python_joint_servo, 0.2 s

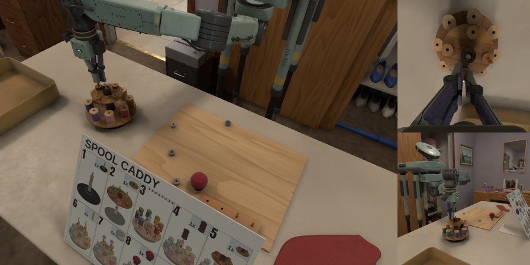R joints -8 112 90 81 68 93 6, 693 -324 153, 0 0 -100, 99 17 0, 3. Torso joints 593. Base. Camera 1168 325 709, -60 -32 -73, -52 85 5
arm.servo_j([-0.140, 1.952, 1.571, 1.418, 1.191, 1.628, 0.113])
arm.gripper.move(0.003)
torso.move(0.593)
base.move(0.000, 0.000, 0.000)

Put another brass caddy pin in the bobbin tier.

arm.servo_j([-0.140, 1.949, 1.574, 1.421, 1.194, 1.624, 0.111])
arm.gripper.move(0.000)
